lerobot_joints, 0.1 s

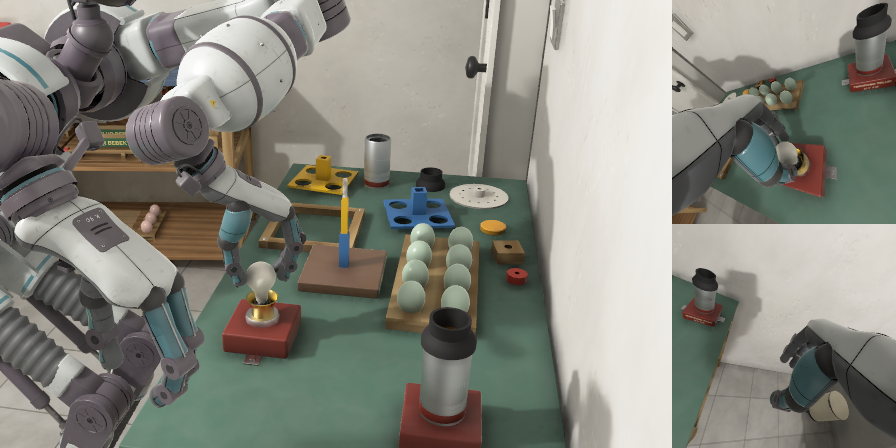R joints 118 106 -64 115 -99 74 -150, 535 -660 234, 0 0 -100, 94 -34 0, 56, tips 21 20 153, 30 96 155, 6 96 155. L joints 144 -9 -98 102 83 -105 143, 545 -278 120, 0 -2 -100, -83 -56 1, 44, tips 21 -24 153, 30 -88 155, 6 -89 155. Torso joints 292. Camera 812 -1173 660, -15 88 -45, 98 18 1
{"right_j1.pos": 118.0, "right_j2.pos": 106.1, "right_j3.pos": -63.9, "right_j4.pos": 114.6, "right_j5.pos": -98.7, "right_j6.pos": 74.3, "right_j7.pos": -149.6, "right_grip.pos": 47, "right_thumb_x.pos": 21.3, "right_thumb_y.pos": 19.9, "right_thumb_z.pos": 153.4, "right_index_x.pos": 29.7, "right_index_y.pos": 95.9, "right_index_z.pos": 154.7, "right_middle_x.pos": 5.7, "right_middle_y.pos": 96.2, "right_middle_z.pos": 155.0, "left_j1.pos": 143.9, "left_j2.pos": -9.3, "left_j3.pos": -97.7, "left_j4.pos": 102.5, "left_j5.pos": 83.2, "left_j6.pos": -104.7, "left_j7.pos": 142.6, "left_grip.pos": 37, "left_thumb_x.pos": 21.0, "left_thumb_y.pos": -24.3, "left_thumb_z.pos": 153.3, "left_index_x.pos": 30.1, "left_index_y.pos": -87.8, "left_index_z.pos": 155.1, "left_middle_x.pos": 5.6, "left_middle_y.pos": -89.4, "left_middle_z.pos": 154.7, "t1.pos": 291.8}

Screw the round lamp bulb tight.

{"right_j1.pos": 118.0, "right_j2.pos": 106.1, "right_j3.pos": -63.8, "right_j4.pos": 114.7, "right_j5.pos": -98.7, "right_j6.pos": 74.3, "right_j7.pos": -149.5, "right_grip.pos": 47, "right_thumb_x.pos": 21.3, "right_thumb_y.pos": 20.0, "right_thumb_z.pos": 153.4, "right_index_x.pos": 29.7, "right_index_y.pos": 96.0, "right_index_z.pos": 154.7, "right_middle_x.pos": 5.7, "right_middle_y.pos": 96.6, "right_middle_z.pos": 154.9, "left_j1.pos": 142.5, "left_j2.pos": -11.9, "left_j3.pos": -97.4, "left_j4.pos": 97.2, "left_j5.pos": 89.2, "left_j6.pos": -110.6, "left_j7.pos": 153.4, "left_grip.pos": 34, "left_thumb_x.pos": 21.2, "left_thumb_y.pos": -22.4, "left_thumb_z.pos": 153.2, "left_index_x.pos": 30.1, "left_index_y.pos": -83.6, "left_index_z.pos": 155.1, "left_middle_x.pos": 5.6, "left_middle_y.pos": -84.5, "left_middle_z.pos": 154.7, "t1.pos": 291.9}
